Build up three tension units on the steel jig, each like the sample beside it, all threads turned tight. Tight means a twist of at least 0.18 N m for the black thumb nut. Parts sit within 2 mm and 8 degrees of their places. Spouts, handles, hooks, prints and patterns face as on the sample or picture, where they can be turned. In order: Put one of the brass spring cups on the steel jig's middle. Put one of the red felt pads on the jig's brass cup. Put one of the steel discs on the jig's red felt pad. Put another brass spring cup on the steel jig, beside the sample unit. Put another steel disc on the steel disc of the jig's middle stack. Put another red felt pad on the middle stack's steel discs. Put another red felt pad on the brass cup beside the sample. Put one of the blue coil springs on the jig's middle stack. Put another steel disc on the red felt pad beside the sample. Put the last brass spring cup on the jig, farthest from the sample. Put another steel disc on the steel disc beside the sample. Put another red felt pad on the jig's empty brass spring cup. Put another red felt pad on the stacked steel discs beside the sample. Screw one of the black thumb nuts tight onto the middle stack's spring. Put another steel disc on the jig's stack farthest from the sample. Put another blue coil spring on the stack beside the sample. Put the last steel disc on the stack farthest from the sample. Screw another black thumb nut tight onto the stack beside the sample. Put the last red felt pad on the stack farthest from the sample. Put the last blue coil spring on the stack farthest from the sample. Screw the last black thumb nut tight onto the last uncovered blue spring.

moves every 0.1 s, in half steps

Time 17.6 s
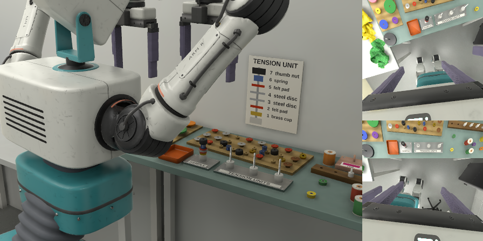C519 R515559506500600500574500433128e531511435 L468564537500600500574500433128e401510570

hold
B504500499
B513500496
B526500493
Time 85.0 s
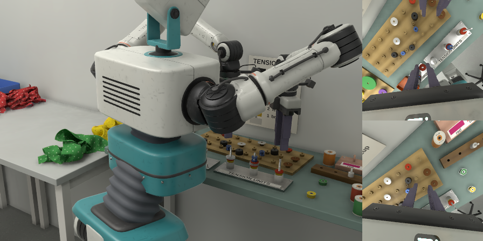C519 R580632568499600500511500401035e591539497 L536621564500600501528501404024e488530620

R499524574500566498500 L526500443498508500500
R497518557500550500500 L522500460498506500500
R495514538502536500500 L517500473500504498500
R496510524502522499500 L511502482
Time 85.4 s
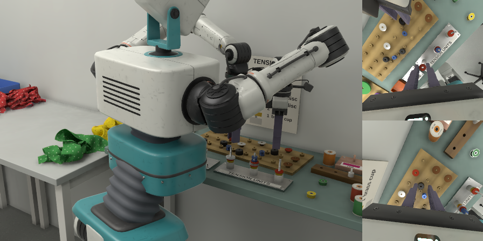C519 R579636579499600499476499403035e587541510 L540622556500600500524501403024e496531613

R497506512502512499500 L507502489500502500500
R499502506 L505500497
hold
R500500500500500500500
hold
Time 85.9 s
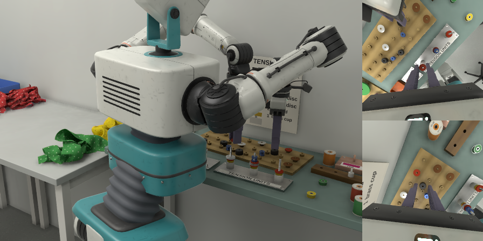C519 R579636581500600500472500404035e587541511 L541622555500600500523500403024e497532612

hold
hold
R500510500 L492508498
R500520500 L484516496
R500528500 L486516497
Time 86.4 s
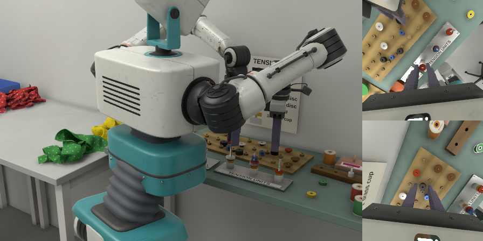C519 R578639581500600500473500404035e587543511 L539624555500600500523500403024e497532612

R500528500 L492514498
R500522500 L496516499
R500512500500500500479 L500516500
L500522500
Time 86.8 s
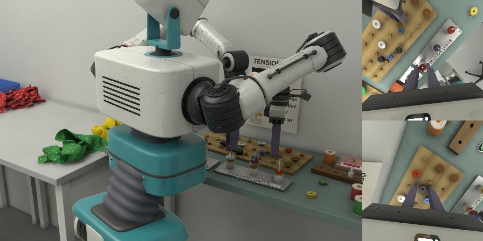C519 R578643581500600500472500404035e587545513 L538627555500600500523500403024e498533612

L500528500e507504496
L500532500
L500528500500500498510
L500520500500500500509
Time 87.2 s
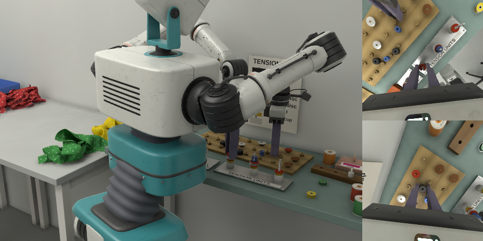C519 R578643581500600500472500404025e587545513 L538634555500600500523500403024e500535611

L500508500500500500500
hold
R500496500
R500484500 L500498500
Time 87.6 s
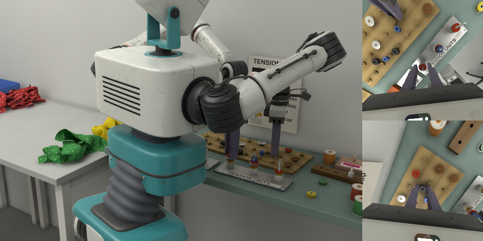C519 R578642581500600500473500404025e587545513 L538634555500600500523500403033e500536611

R500470498500496500500 L500494500
R501458488500480500500 L500486500
R502452476500460500500e504474466 L500478500
R501454461500440500500e509476455 L500460502
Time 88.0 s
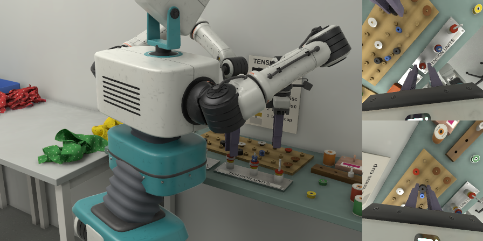C519 R579633577500600500494500400025e588541508 L538631555500600500523500403033e499534612

R495458452500426500500e515486446 L494448507
R488466446498420500500e515490444 L482448522
R481472444498418500500e513494447 L465458541500500500493
R474476446498418500500e510496449 L450474562
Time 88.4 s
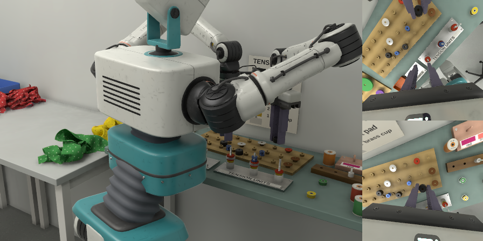C519 R576626565500600501552501415025e591538495 L533620561501600500523500403033e491529617

R470480445498418500500e507496452 L441492574
R465482448498418500500e506498456 L438508578
R458484451498418501500e507502463 L439516574
R453488454498418501500e505504470 L450522564
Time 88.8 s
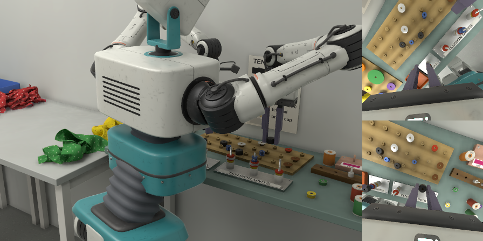C519 R567622554500600501592500462025e593538486 L520622578501600500523500403026e473531630

R452490460500418500500e503502478 L459524550
R452494468500426500500e502504490 L471524536
R456496477498436501500e502502499 L482518524
R464500485498452501500e499498506 L490514514
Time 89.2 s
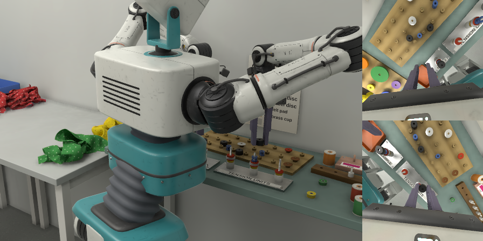C519 R557621547500600500599500514025e593538483 L514627585500600500523500403026e464534636

R473502492500466500500e501502506 L494508507
R482502496500478500500e501502506 L497504503
R490502500500488502500
hold
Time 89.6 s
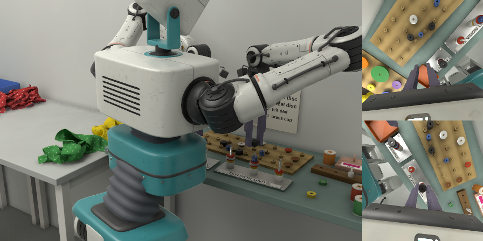C519 R554621547499600500596500528025e593538484 L513627586500600500523500403026e463535636

R498500500500498500500
hold
R500500500
hold
hold
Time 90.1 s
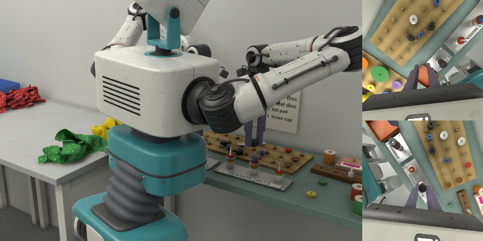C519 R554621546500600500596500529025e593538484 L513627586500600500523500403026e464535636

R502508490
R506516483
R505518487
R502516492
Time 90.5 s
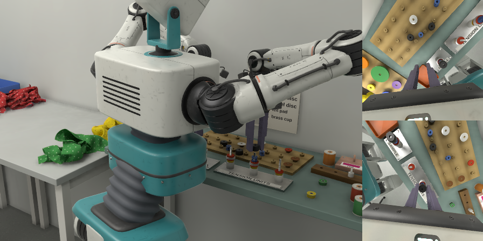C519 R555624544500600500596500529025e594540482 L513627586500600500523500403026e464535636

R501514496
R500514498
R500514500
R500512500
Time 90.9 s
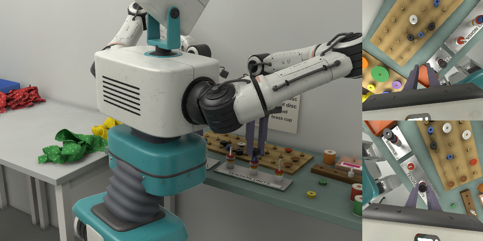C519 R555627544500600500596500529025e595542482 L513627586500600500523500403026e464535636

R500508500
R500504500500508500500
R500504500500550500500e495488503
R500504500500594500500 L500500500
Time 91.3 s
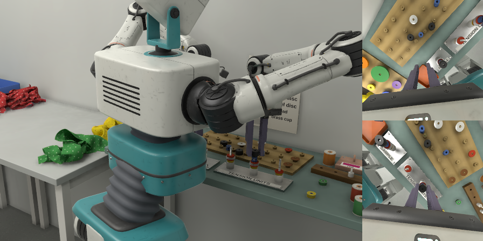C519 R555628544500600500600500504025e594541483 L513627586500600500523500403026e464535636

R500504500500614500500e491480502
R500504500500620500500
R500504500500620500500e489478504
R500504502500620500500
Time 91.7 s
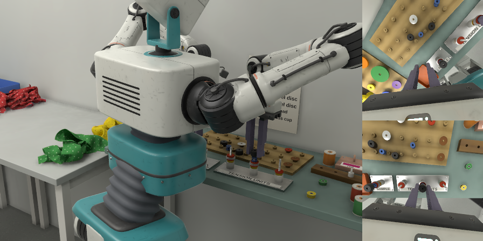C519 R555628543500600500566500425025e592536483 L513627586500600500523500403026e464535636

R500504502500620500500e486476505
R500504502500618500500
R500502502500618500500e485472505
R500502502502620500500
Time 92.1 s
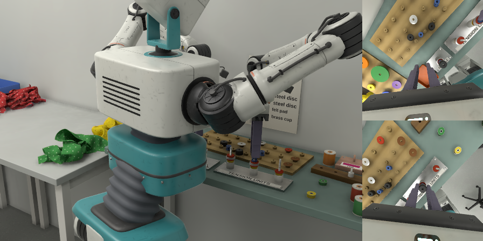C519 R555628543500600500483500401025e589531484 L513627586500600500523500403026e463535636

R500502502502620500500e480470506
R500502502502618500500
R500502502502618500500e476468507
R500502502500618500500
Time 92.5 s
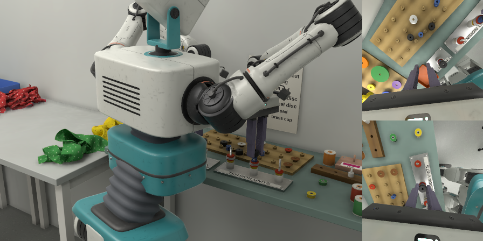C519 R555628543500600500412500452025e585524485 L513627586500600500523500403026e464535636

R499502504500618500500e486482507
R499502504502618500500
R501502502502618500500e496496501
R501502502500618500500e506508499
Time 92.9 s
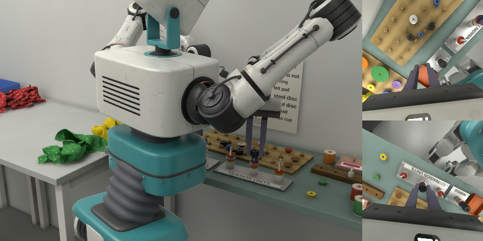C519 R555628543500600500408500538025e582521486 L513627586500600500523500403026e464535636

R501502502500618500500e502502500
R501502502500618500500e500500500
R501502502500618500500e493494502
R501502502500618500500e493492502
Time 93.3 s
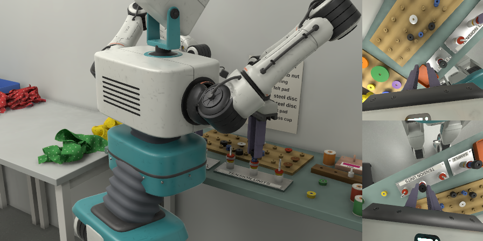C519 R555628543499600500472500596025e582521486 L513627586500600500523500403026e463535636

R501502502500618500500e491490504
R501502502500618500500
R502502500500618500500
R502502500500610500510
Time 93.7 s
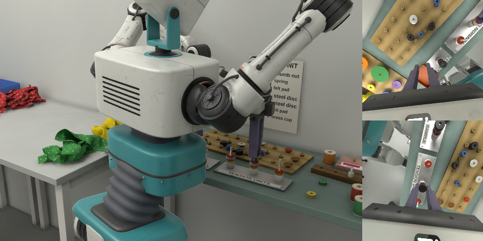C519 R555628544499600500556500583025e578517487 L513627586500600500523500403026e463535636

R502502500500570500500
hold
hold
hold
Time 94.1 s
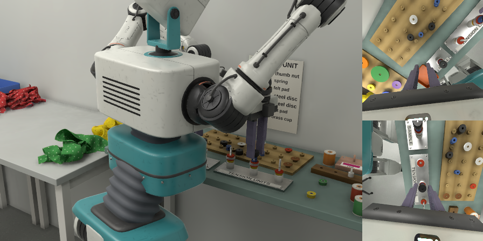C519 R555628544500600500572500569035e575514488 L513627586500600500523500403026e463535636

hold
hold
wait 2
R500500500500450500500
R498500500500402500500
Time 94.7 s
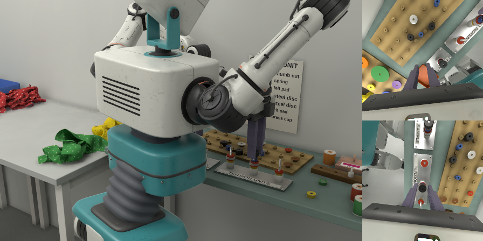C519 R555628544499600500552500586035e576515487 L513627586500600500523500403026e463535636

R500500500500384498500
R500500500500382498500
R500500500500382500500
R501500502500384500500e526530494
